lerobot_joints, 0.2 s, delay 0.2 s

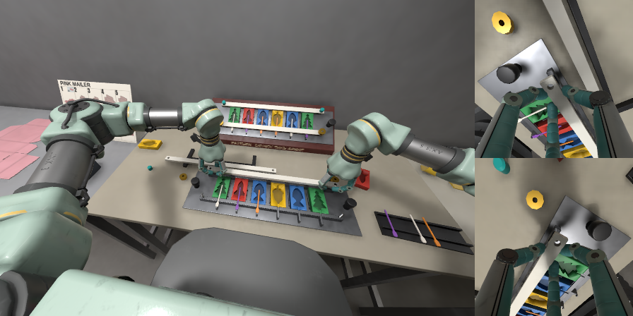R joints 82 51 -85 109 -131 110 23, 470 -260 61, 0 0 -100, -100 1 0, 25, tips 0 -24 147, 16 10 145, -17 10 145. L joints 90 37 -95 108 -124 103 39, 471 160 62, 0 0 -100, 100 0 0, 23, tips 0 23 147, 13 -11 145, -14 -11 144. Torso joints 356. Base. Camera 105 12 541, 68 11 -73, 16 -99 0
{"right_j1.pos": 82.5, "right_j2.pos": 50.5, "right_j3.pos": -85.2, "right_j4.pos": 108.9, "right_j5.pos": -130.7, "right_j6.pos": 110.3, "right_j7.pos": 22.9, "right_grip.pos": 18, "right_thumb_x.pos": 0.0, "right_thumb_y.pos": -23.5, "right_thumb_z.pos": 146.8, "right_index_x.pos": 16.4, "right_index_y.pos": 9.6, "right_index_z.pos": 145.3, "right_middle_x.pos": -17.0, "right_middle_y.pos": 9.8, "right_middle_z.pos": 145.3, "left_j1.pos": 89.6, "left_j2.pos": 37.0, "left_j3.pos": -95.0, "left_j4.pos": 108.4, "left_j5.pos": -124.2, "left_j6.pos": 102.7, "left_j7.pos": 39.4, "left_grip.pos": 16, "left_thumb_x.pos": 0.0, "left_thumb_y.pos": 22.8, "left_thumb_z.pos": 146.6, "left_index_x.pos": 13.5, "left_index_y.pos": -10.7, "left_index_z.pos": 145.0, "left_middle_x.pos": -14.2, "left_middle_y.pos": -10.8, "left_middle_z.pos": 144.2, "t1.pos": 356.3, "forward.pos": 0.0, "left.pos": 0.0, "turn_left.pos": 0.0}

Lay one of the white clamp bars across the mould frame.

{"right_j1.pos": 79.9, "right_j2.pos": 50.4, "right_j3.pos": -85.5, "right_j4.pos": 108.4, "right_j5.pos": -131.9, "right_j6.pos": 107.9, "right_j7.pos": 23.7, "right_grip.pos": 7, "right_thumb_x.pos": 0.0, "right_thumb_y.pos": -13.9, "right_thumb_z.pos": 143.5, "right_index_x.pos": 14.3, "right_index_y.pos": 2.9, "right_index_z.pos": 143.3, "right_middle_x.pos": -14.1, "right_middle_y.pos": 3.7, "right_middle_z.pos": 143.3, "left_j1.pos": 87.2, "left_j2.pos": 36.8, "left_j3.pos": -95.7, "left_j4.pos": 107.9, "left_j5.pos": -125.8, "left_j6.pos": 100.8, "left_j7.pos": 40.2, "left_grip.pos": 6, "left_thumb_x.pos": 0.0, "left_thumb_y.pos": 13.9, "left_thumb_z.pos": 143.3, "left_index_x.pos": 9.3, "left_index_y.pos": -4.9, "left_index_z.pos": 142.6, "left_middle_x.pos": -10.6, "left_middle_y.pos": -6.1, "left_middle_z.pos": 141.9, "t1.pos": 356.3, "forward.pos": 0.0, "left.pos": 0.0, "turn_left.pos": 0.0}
